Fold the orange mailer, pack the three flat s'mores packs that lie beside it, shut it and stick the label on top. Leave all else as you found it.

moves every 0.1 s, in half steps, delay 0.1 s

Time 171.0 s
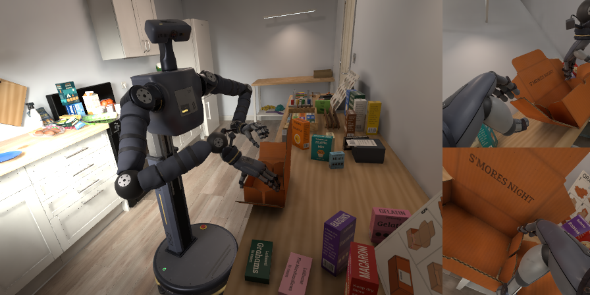C522 R527616435515599505594487468096t516482619i521609623m504612622r487613618l472610598e422593416 L541605516539555426470583546048t515485625i521422625m504422625r487421622l472419609e535563631

Rt500501501 L535538510533512511500i500499500m500499500l500499500
L525538503532516512500t500502500i500499500m500499500
Rm499495502 L521538498531518514500i500499500
L519534498529518513500
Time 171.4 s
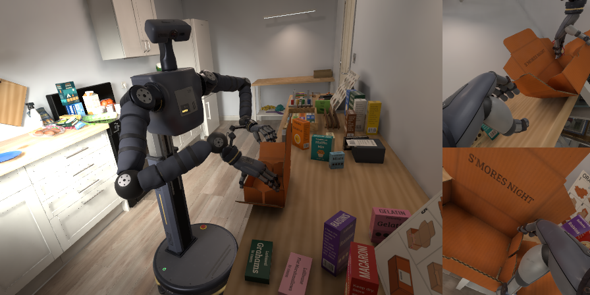C522 R527616435515599505594487468096t515482620i521609623m504612622r487613618l472610598e422593416 L549613520529573438469568566050t515486625i521421625m504420625r487420622l472418609e534555635

Rt499501500 L512520499518512508500
Rm500496502 L505508498
hold
hold
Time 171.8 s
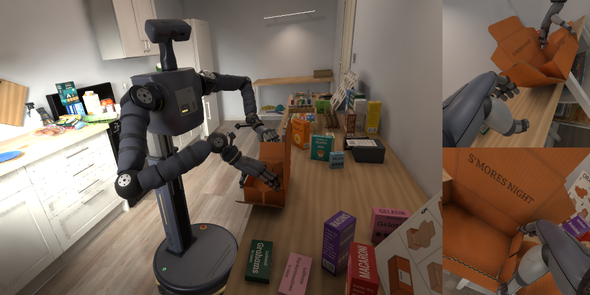C522 R527616435515599505594487468096t515482620i521609623m504611622r487613618l472610598e423593416 L551618520519583447471556578052t514487625i521420625m504420625r487420622l472418609e536554634

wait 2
Rm500497502
hold
L502502496
hold
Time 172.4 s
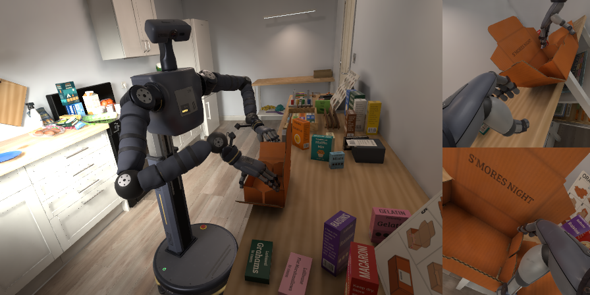C522 R527616435516599505594487468096t515482620i521609623m504612622r487613618l472610598e422593416 L551618520519583447471556577052t514487625i521420625m504420625r487419622l472418609e536554634

hold
hold
Rt500501501 L502482481491502496500
Rm500497501 L501466463481504493500
L498462453479504493500
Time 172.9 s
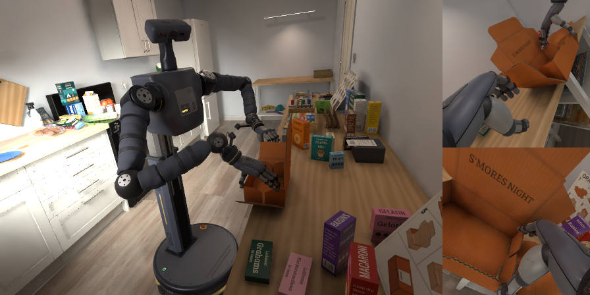C522 R527616435516599505594487468096t515482620i521609623m504612622r487613618l472610598e422593416 L551618519520582446472557577052t514487625i521420625m504420625r487420622l472418609e536555634

L495466449483502494500
L487472446486500496500
L484476444490500498500
Rt500502500 L482480443495500497500e528522458
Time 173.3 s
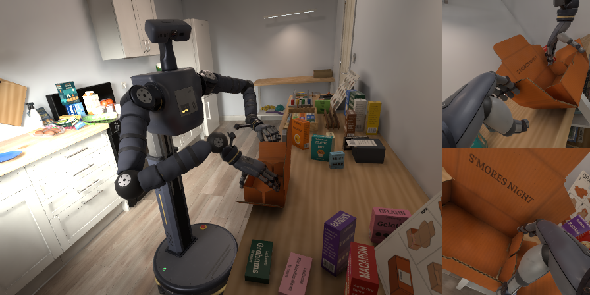C522 R527616435515599505594487468096t515481620i521609623m504612622r487613618l472610598e423593416 L550609507523572434477569568052t514487625i521420625m504420625r487419622l472418609e539560629

L481484441496500498500e531522451
Rt500502500 L480494438e529528445
L480502438e525532441
L485512442500502500500e521530444
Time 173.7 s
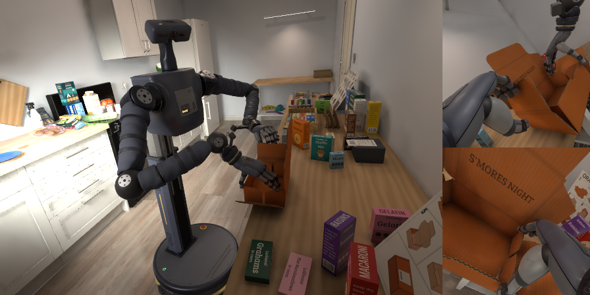C522 R527616435515599505594487468096t515482620i521609623m504613622r487613618l472610598e423593416 L545606495523570432478572566052t514487625i521420625m504420625r487419622l472418609e545565618

L488520448502506501500i500498500m500499500r500499500l500498500e517524448
L501524463506516501500e515504467
L513522475512526503500t501501500i500497501m500498500r500498500
Rm500496502 L519518482518530504500m500499500
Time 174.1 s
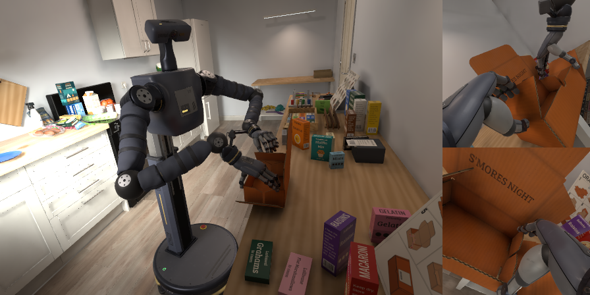C522 R527616435515599505594487468096t515482620i521610623m504613622r487613618l472610598e423593416 L543609484519571432481571568053t515487625i521419625m504419625r487419622l472416609e549570608

L518516484521528503500t500501500i500499500
Rt500500501 L514512484525526503500
L512510483530524503500
L512508483531522499500i500501500
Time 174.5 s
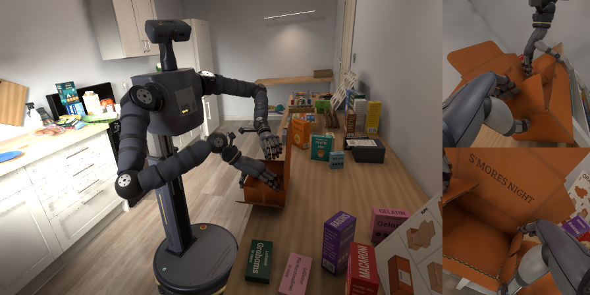C522 R527616436515599505594487468096t515482620i521610623m504613622r487613618l472610598e423593416 L545612481504581441496559580055t515488625i521417626m504418625r487418622l472416609e555561603

Rt501501500 L511510485531520499500t500498500i500503500m500502500r500502500l500502500
Rt501502500 L512512488532520497500t500494500
L512512488532520497500t501487498i500506499m500503499r500504500l500504500
Rm500496501 L514512489531522494500t501477496i500511499m500506499r500506500l500505500
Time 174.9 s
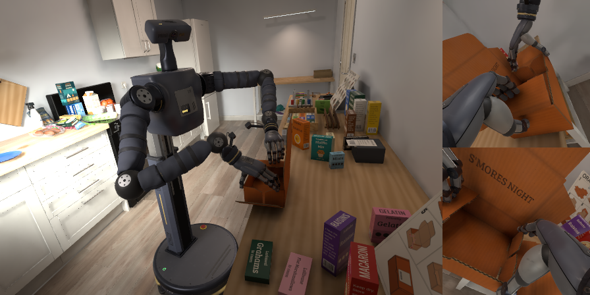C522 R527616435515599505594487468096t515482620i521610623m504613622r487613618l472610598e423593416 L547615479496592460510540591052t515486625i521419625m504419625r487419622l472417610e562541588

L513512491529520494500t501476495i500511499m500507499
L509508491521514497500t501480496i500509499m500508499l500503500
Rt500499500m501494502 L503504493514508498500t500489498m500506500r500507500l500507500
L500504496507504499500t499498500i500502500r500507500l500507500
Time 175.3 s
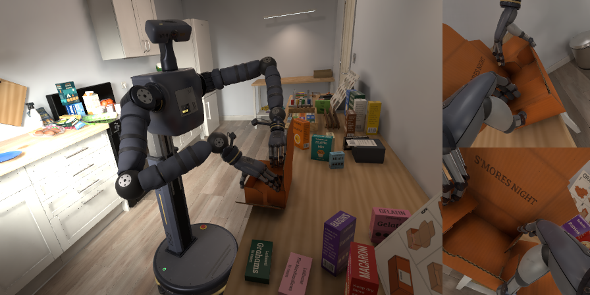C522 R528617435515599505594487468096t516483620i521610623m504614621r487613618l472610598e423593416 L549617479496598479523522595032t516473623i521428625m504424624r487424622l472422610e562526573

Lt499501500i500499500m500503500
Rm500493502 L499502497i500498501m500502500
Lt499501500i500497501
Lt499502500m500501500
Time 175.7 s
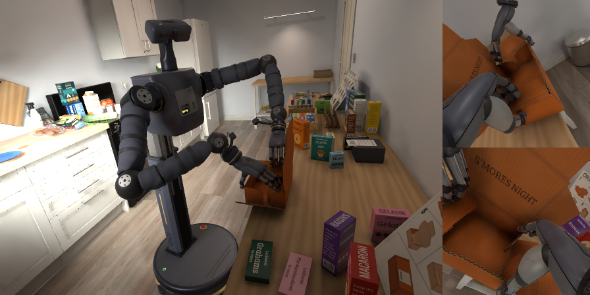C522 R527617435515599505594487468096t516482620i521610623m504614621r487613618l472610598e423593416 L549617478496598483525518595031t516474624i521429625m504427625r487431622l472429610e561524570

Rm500492502
Lt500502501i500499500
Rm501492503 Lt500502501m500500501
Lt500504501i500498500m500498501r500494500l500494500
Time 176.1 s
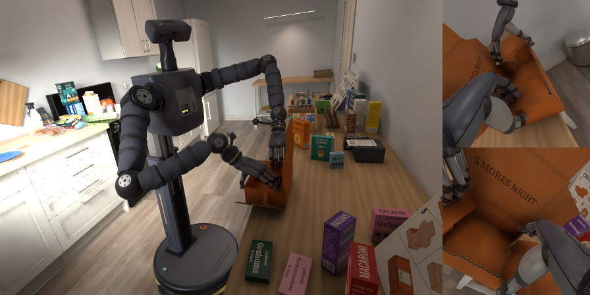C522 R527617435515599505594487468096t516482620i521610622m504613621r487613618l472610598e423593416 L549617478496598483525518595034t515477624i521428625m504427625r487431622l472429610e561524570

Rm501492503 Lt500506500i500496500m500495501r500491500l500492500
Lm500494501
Lm500495501
Rm500492502 Lm500497500
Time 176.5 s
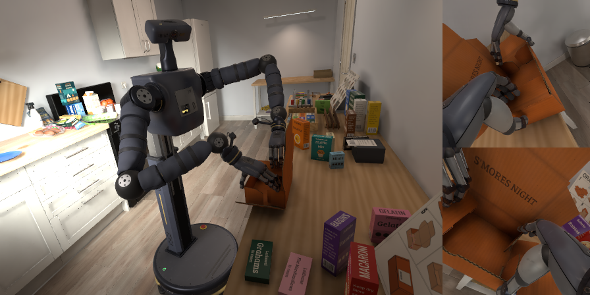C522 R527617435515599505594487468096t516482620i521610622m504613622r487613618l472610598e423593416 L549617478496598483525518595041t515481625i521425625m504425625r487425622l472423610e561524570

Rt499500500 L503504497502502501500t500499500i500501500m501499500r500501500
Rm500492502 L509506489504506500500m501500500
L515510483510510498500t500495500i500505500m500504500r500505500l500504500
L514516484519512493500
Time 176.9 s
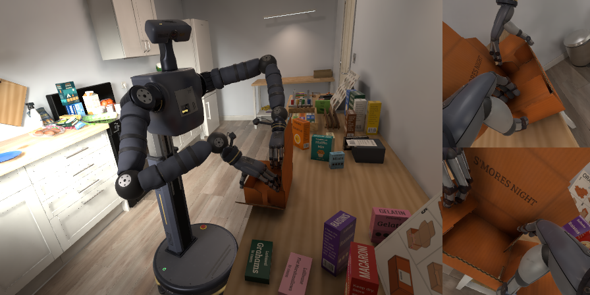C522 R527617435515599505594487468096t515481620i521610622m504612622r487613618l472610598e423593416 L550617478495599484527516595045t515482624i521424625m505421625r487423622l472421610e561524568

L510522492524512491500t500495500i499500500m499500500r500506500
Rt500501500 L507522499521508492500t500499500i500498500r500506500l500504500
L505522504516504494500t500494499i500504499m500501500r500503500
Rm501492502 L506518507r500502499
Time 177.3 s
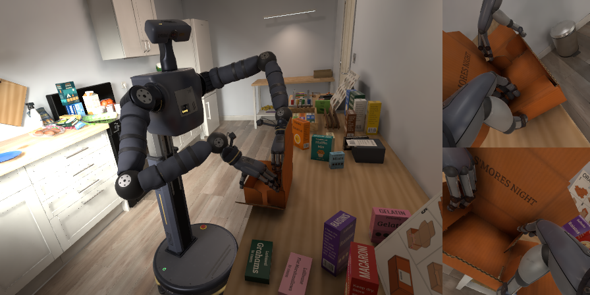C522 R527617435515599505594487468096t515481620i521610622m504612622r487613618l472610598e423593416 L552620476499600497535503594039t515479624i521426625m504423625r487428622l472425610e558519556

L506514507503502499500t500495499m500503500l501502500
L504510506499504502500t500496500i500504500m500502500
L505508504497504503500t500497500i500504500m500502500l500502500
Rm501493501 L503506503491502505500i500504500m500502500l500502500
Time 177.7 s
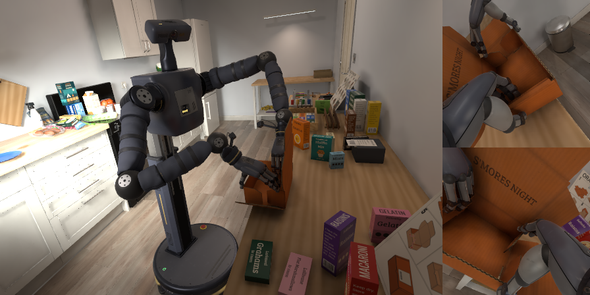C522 R527617435515599505594487468096t515482620i521610622m504612622r487613618l472610598e423593416 L552623477501600501538498593031t515473623i521429625m504425625r487431621l473429610e558520554

L502504505485502509500t500497500i500505500m500503500l500503500
L503504508480502511500
L505502509475500511500t500495499i500506499m500503500l500502500
L505500509475500511500t500494499i500507499m500503500l500502500
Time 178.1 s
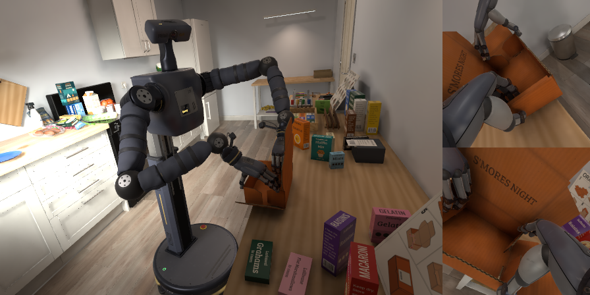C522 R527617435515599506594487467096t515482620i521610622m504612621r487613618l472610598e423593416 L553624478496600492539509591027t515471624i521430626m504428625r487431621l473432610e561528563

Rm500493502 L504500506477500512500t500493498i500509498m500503499l500502500
L505500504486500507500t501493498i499509498m500503499l500502500
L502500501497498501500t501491498i499510498m500503499l500502500
Rm500494503 L500500496511500496500
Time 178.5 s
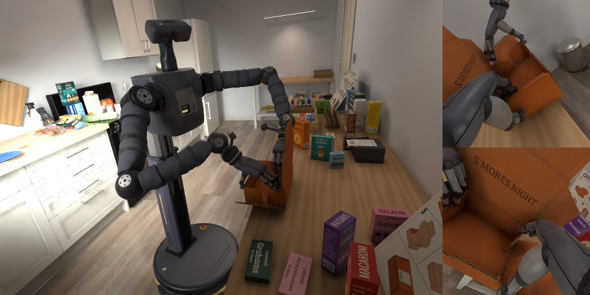C522 R528617435515599506594487468096t515482620i521610622m504612621r487613618l472610598e423593416 L553624479490597477538525589021t515468623i521432625m504431624r487431621l472434610e563539574

L498502495522500490500t502491498i500509498m500503500r500501500
L498504495528500487500t502489497i500509498m500503500l500501500
L498506495530500487500t502487496i500510498l500502500
L500508496530500487500t502485495i500511497m500503499r500501500
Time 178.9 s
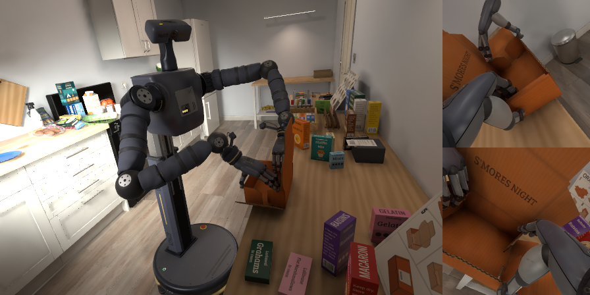C522 R527617435515599505594487468096t515482620i521610622m504612622r487613618l472610598e423593416 L553624479496599490539511591018t515467623i521435625m504434624r487432621l472435610e562529565

L501510498527500488500t502483494
Lt502482494i499511497r500501500
Rm500495502 L503510503507500499500t502480493i499511497r500501500
Lt503479492i499511497m500502500r500501500
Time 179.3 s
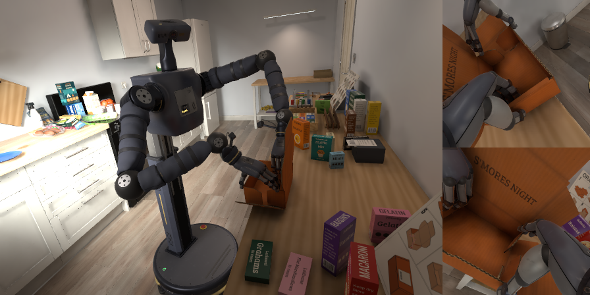C522 R527617435515599505594487468096t515482620i521610622m504612622r487613618l472610598e423593416 L553624478503600506539493592018t515468624i521436625m504435624r487433621l472437610e556518551

Lt503478492i500512497r500502500
Rm500495501 Lt503477491m500503499
Lt503476490i499513496m500504499r500502500
Rm499495501 L502510505497500501500
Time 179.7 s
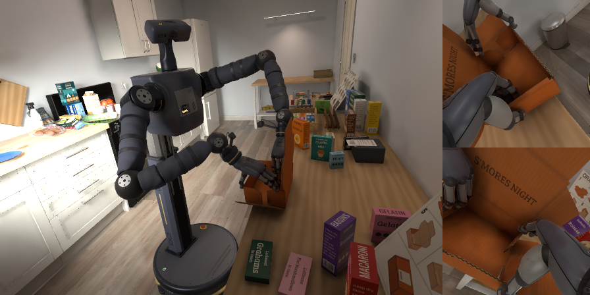C522 R527617435515599505594487468096t515482620i521611622m504612623r487613618l472610598e423593416 L553624478503600507539493592017t515468624i521436625m504435624r487435621l472437610e556518550

L504508506487500505500t503474489i499515495r500502500
L504508506480500511500
L504506506477502512500t504473488i500516495m500505499r500503500
L505504504477502512500
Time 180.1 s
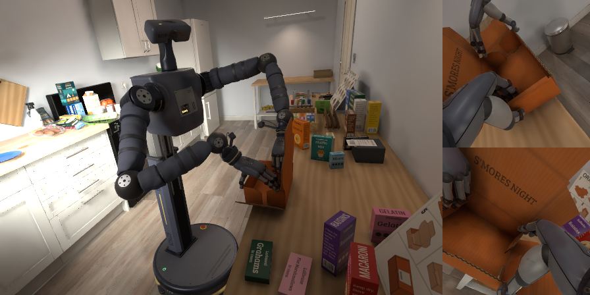C522 R527617435515599506594487468096t515482620i521611622m504612622r487613618l472610598e423593416 L553624478501600500539500592017t515467624i521436625m504435624r487436621l472437610e560523558

L503504503475500511500e515568573
L503502503475500511500t503475489i499518494r501505499
Rm501496501 L504500502475500511500
Rt501500500 L504500500477500512500t503477490m501507497r501506498
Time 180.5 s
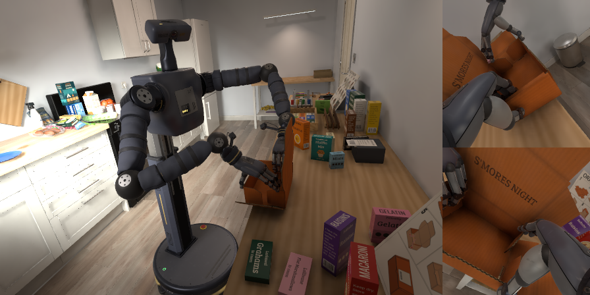C522 R527617435515599505594487468096t515482620i521611622m503612622r487613618l472610598e423593416 L553624479492598481539521590015t515465623i521435625m504435625r487436622l472437610e563536573

L503498499481500509500l500502499
Rm501496502
L502498496501498498500
L501500494511498494500
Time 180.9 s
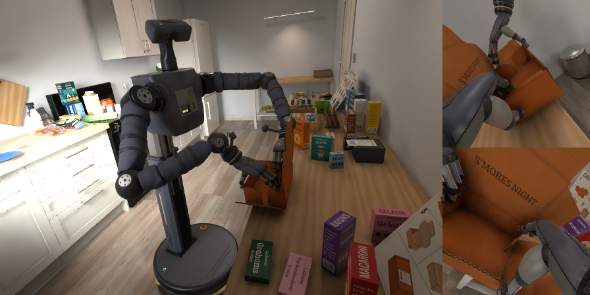C522 R528617435515599505594488468096t515482619i521611622m504613622r487613618l472610598e423593416 L553624479486594469538534586011t516464622i521437625m504437624r488438621l472437609e562546580

L500502491521498492500
L500502491527500488500t503478491i499514495m500503499l501502500
L499504493530500487500
Rm500494502 L499506493530500487500
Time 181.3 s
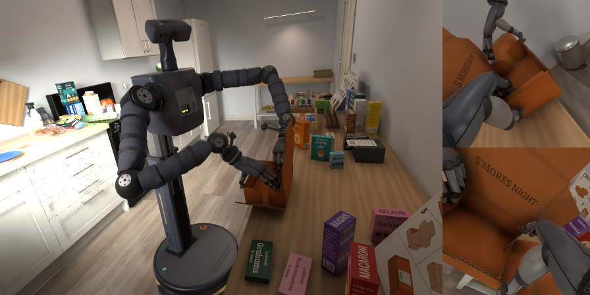C522 R527617435515599505594488468096t515482619i521611622m504613622r487613618l472610598e423593416 L553624479492598483539519590011t516464622i521438625m504438623r488439621l473439609e563535571

L501508494530498487500
L502508496527498488500t503475489i500515495m500504499r500501500
Rt500500501 L503510499519500491500
L503510499511500494500
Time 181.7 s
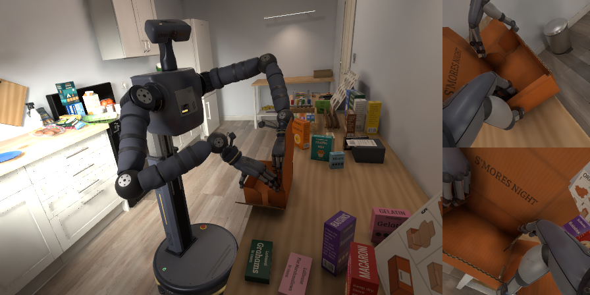C522 R527617435515599505594487468096t516482619i521611622m504613622r487613618l472610598e423593416 L553624479500600501540499592011t516465623i521439624m504439623r488440620l473439609e558521555

hold
Rm501493502
R502510501t499502500 L505510504
hold
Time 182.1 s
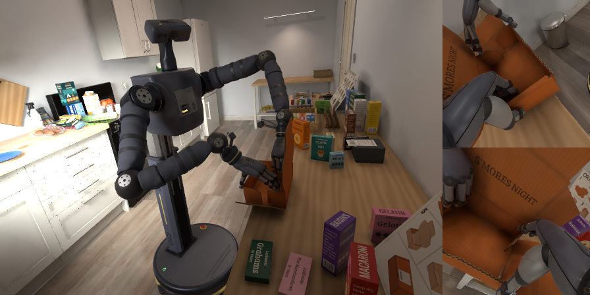C522 R527617435515599506594488468096t515480620i521611622m504613622r487613618l472610598e423593416 L553624478504600507539492592011t516466623i522440624m504439623r488440621l473439609e557518551

Rt499503500
L503510503497500503500
Ri500501499 L505508504488500508500
Ri500501499m500492502 L504506506480500511500t503473489i499513496m500502500r500502500
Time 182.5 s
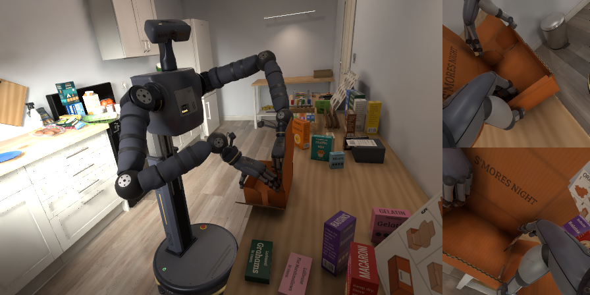C522 R527617435515599506594487467096t515482620i521611622m504613622r487613618l472610598e423593416 L553624478503600505539494592011t516466623i522440624m504439623r488440621l473439609e557519552

L503506503477500512500
R500510500 L503504503475500511500
L502504501475500511500
Rt501500500 L502502501475500511500i498515494m500504498r500504498
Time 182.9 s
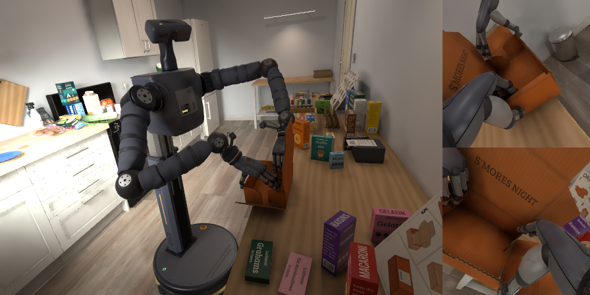C522 R527617435515599505594487468096t514483620i521608623m504613622r487613618l472610598e423593416 L553624479496600491539510592011t516464623i522439625m504439624r488439621l473439609e562530566

L503502499475500511500
L501500498478500510500
L501498498481498509500t503477490l500502500
L502498496
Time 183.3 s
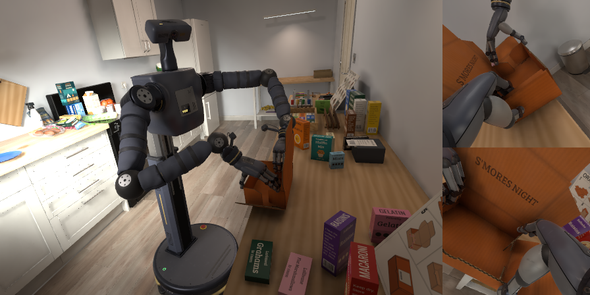C522 R528617435515599505594487468096t514482619i521608623m504613622r487613618l472610598e423593416 L553624479488596473538530588007t516462622i520440625m504439624r488440621l473438609e563543578

Rm501492502 L503500495503498499500t503479491i500515495m500504499l501504499
L501498494513500495500
Rt501500500 L497500492522500490500i500514495
L497502492527498488500
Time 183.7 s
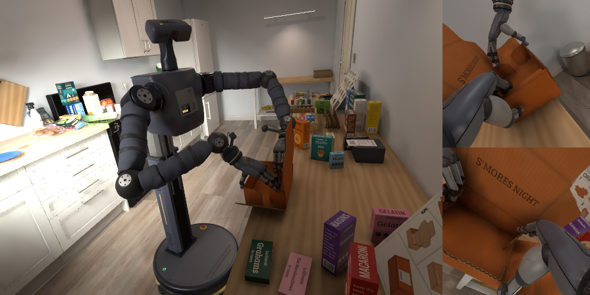C522 R528617435515599505594487467096t515482619i521608623m504613622r487613618l472610598e423593416 L553624479488595472538531587004t515461622i521442625m504440623r488440621l473438609e563543577

L499504493530498487500m500502499
L499506493530500487500l500501500
Rt500499500m502492502 L498506495530500487500t503478490
L500508496527500490500
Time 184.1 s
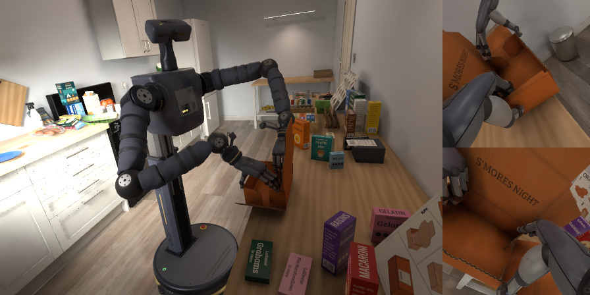C522 R527617435515599505594487467096t516482619i521608623m504612622r487613618l472610598e423593416 L553624478497600493539507592004t516461623i521443624m504442623r488442620l474441609e561527562

L501508498519500493500
Rm501493502 L502508501511500494500t503476489i499514495m500503500
L502508501
hold
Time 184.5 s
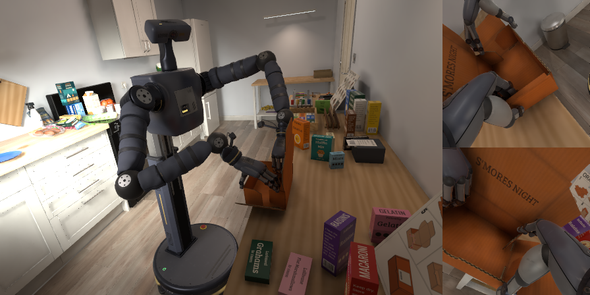C522 R527617435515599505594487467096t516481619i521608623m505611622r487613618l472610598e423593416 L553624478503600507539492592004t516461623i521443624m504442623r488442620l473441609e557519551

Rm500494502
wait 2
Rm500494502 Lt501487496i499507498m500501500
Lt500499500i500501500m500501500
Rm499495502 Lt500501500i500499500m500498500r500498500l500498500
Lt500502500i500497500m500497500r500497500l500497500
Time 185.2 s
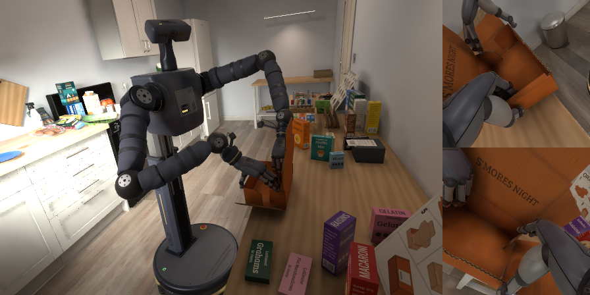C522 R527617435515599506594487468096t516481619i521608623m504612622r487613618l472610598e423593416 L553624478504600508539492592006t516463624i521442625m504442624r488442620l473441609e556518550

Lt500503500i500496500m500496500r500495500l500495500
Lt500507500i500495500m500494501r500495501l500493500
Rt499501500m500496502 Li500495500m500495501r500496501l499494500
Lt499505501m500497501r500497501
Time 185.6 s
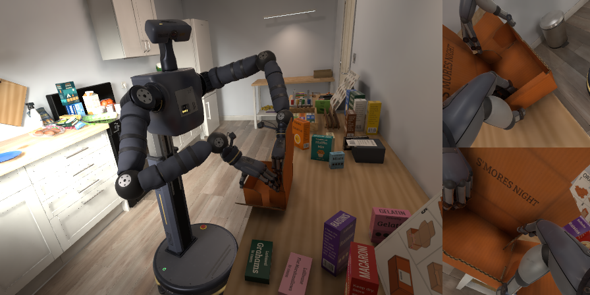C522 R527617435515599506594487468096t516481619i521608623m504611622r487613618l472610598e423593416 L553625478504600508539491592016t516468623i521437625m504436624r488437620l473435609e556519550

Lt499503501r500498501
Lr500498501
Rm500497501 L503496499497500501500
L503484499495500502500
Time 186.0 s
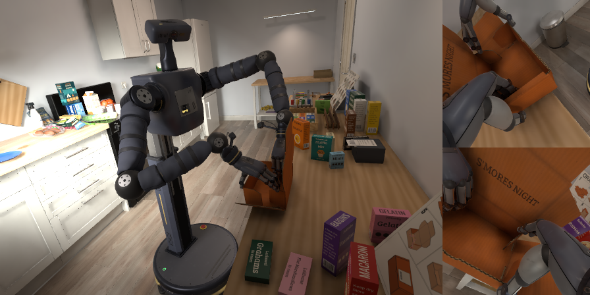C522 R527617435515599505594487468096t515482619i521608623m504611623r487613618l472610598e423593416 L553625478504600508539491592023t515472624i521434625m504434625r488434621l473432609e556519550

L500468500491500505500
L500450500489500506500e509488544
L501444503491500505500i500501500e504478544
Rt500500501 L499448506495498502500e498472532
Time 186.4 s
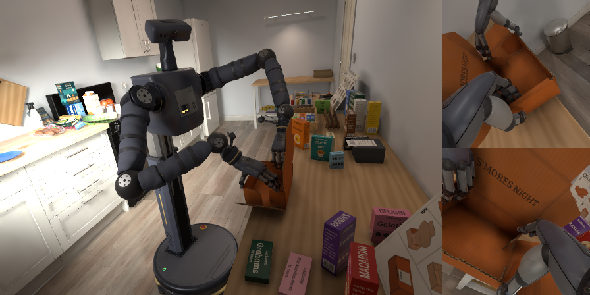C522 R527617435515599506594487468096t515482619i521608623m504612622r487613618l472610598e423593416 L553617478501600501539499592023t515472624i521434625m504434625r488434622l472432609e558517556

Rm500498501 L496464514499496502500t500497499i500499500r500501500e494470522
L492482518500494500500t501493499i499501500m500501500e495476520
L494496517t500498500i499500500m501500500e498486514
L498502510t500496499i500502500m500501500
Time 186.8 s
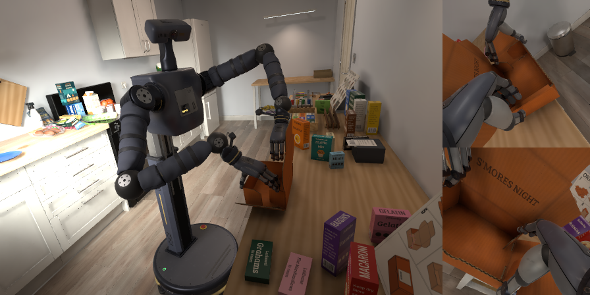C522 R527617435515599506594487468096t515481620i521608623m504612622r487613618l472610598e423593416 L552610482501600500536500593018t515468624i521435625m504435625r488435622l472432609e557511562

Rt500502500 Lt500504500i500501500
hold
Lt500504501
L501508498
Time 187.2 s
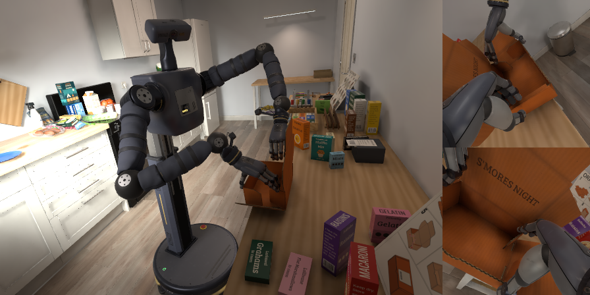C522 R527617435515599506594487468096t515482620i521608623m504612622r487613618l472610598e423593416 L551610482501600500536500593020t515471624i521436625m504436625r488435622l472432609e557510563

L502518501502498501500
L505526504
L505528504
L505536509500500500500i500499501
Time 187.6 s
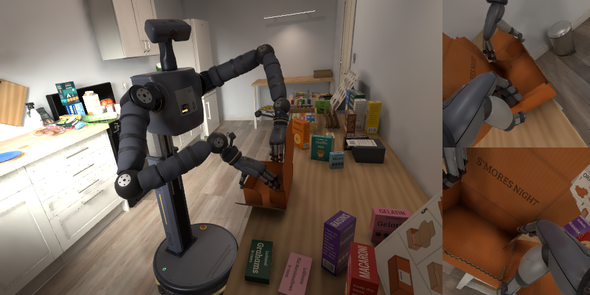C522 R527617435515599506594487468096t515483620i521608623m504613622r487613618l472610598e422593416 L551612482500600499535500594020t515471624i521436625m504437624r488435622l472432609e557512562

Rt500499500m500497501 L508546512m500498501
L509552515i500497502m500496502
L509554515m500496503
L510554516i500496503m500495503
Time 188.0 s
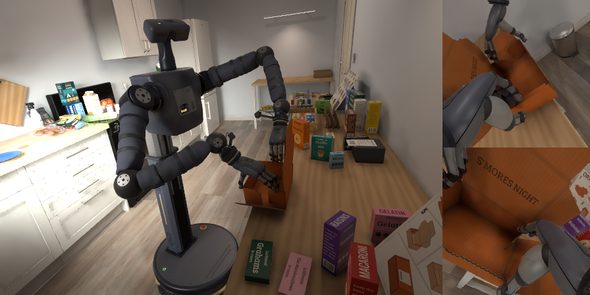C522 R526617435515599506594488467096t515482620i521608623m503614622r487613618l472610598e423593417 L551613482500600496535504594018t515471624i521438624m504438623r488435622l472432609e558514564

R509510500m501496501 Li500495503m500494504
Rm501495501
L509554515i500494503m500493504
Lm500492504
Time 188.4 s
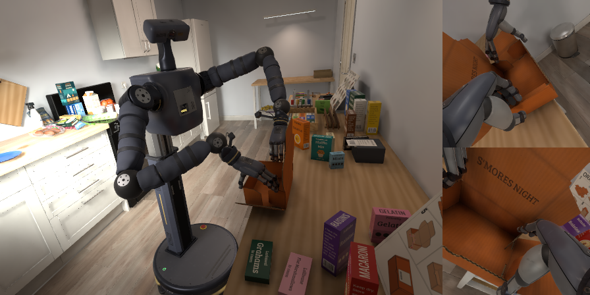C522 R526617436515599506594488467096t515482620i521609623m504613622r487613618l472610598e423593417 L552613482500600496535504594019t515471624i521438624m504438624r488435622l472432609e559515565

R508498497m501495501 L508546512i500493503
R505480494 L506532507m500491504
R505462485 L503524503i500493503
R505448476m500502500 L503522503
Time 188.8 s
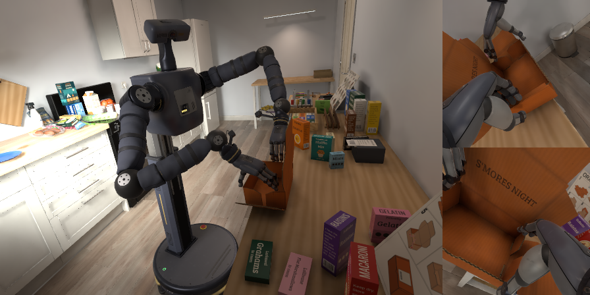C522 R526615435514599506594489468096t515482620i521609623m505609623r487613618l472610598e423592416 L552612483500600496535503594020t515471624i521436625m504436625r488435622l472432609e558514565

R507452475m499504500 Li500493502
R515468476i501504498 Lm499492503
R514482484 L502518501
R499486488 L501506498
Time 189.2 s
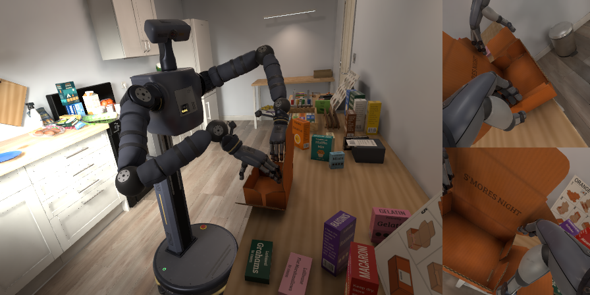C522 R528605431513599506594489468096t515482620i521609623m504612623r487613618l472610598e426588413 L552612483500600498535502594021t515472624i521435626m504435626r488435622l472432609e558513564

R473480492 L499492493t500501500i500492501m499491502r500498500l500499500
R447470496 L494476484500500500500
R441470499 L487474472494502499500t500505500i500497499m500491500r500494500l500495500
R455478502 L482488459489504499500t500505500i500501498m501500498
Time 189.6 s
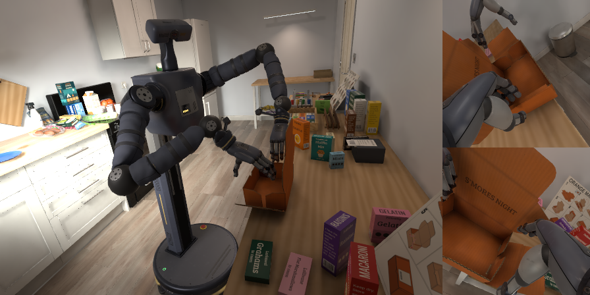C522 R521599429513599506594489468096t515482620i521608623m504612623r487613618l472610598e421585410 L551609480500600498535502593030t515472624i521428627m503427628r488433622l473431609e557510563

R477490503 L482508452487504499500t500507500i500499499m501500498r500493500l500493500
L485518451487502499500t500506500i500497499m500501498r500495500l500494500
R502502501 L486524454489502499500t500507500i500494500m500496499r500493500l500493500
R502500501 L486528458492502498500t500507500i500494500m500495500r500494500l500495500
